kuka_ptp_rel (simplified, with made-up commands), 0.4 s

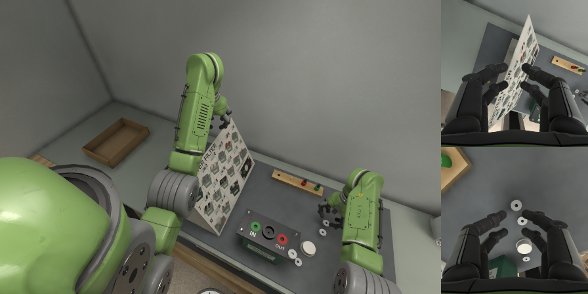R joints 1 11 46 38 142 115 -99, 581 -205 894, 0 0 -100, -50 -87 0, 25, tips 18 -20 147, 18 20 146, -18 20 147, -18 -20 147. L joints 12 2 83 47 122 146 -140, 585 303 1183, 33 6 -94, 34 -94 6, 22, tips 19 19 147, 18 -19 146, -18 -19 147, -18 19 146. Torso joints 805. Base. Camera 105 37 1651, 60 31 -74, 46 -89 0

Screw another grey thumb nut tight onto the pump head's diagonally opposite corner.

R: PTP_REL {A1 0.18, A2 0.70, A3 -0.37, A4 0.35, A5 -0.56, A6 1.03, A7 -0.74}
L: PTP_REL {A1 0.00, A2 1.19, A3 1.42, A4 -2.01, A5 -1.13, A6 1.41, A7 -1.12}
L: GRIP(21.8)
SET_torso({t1 -10.7})
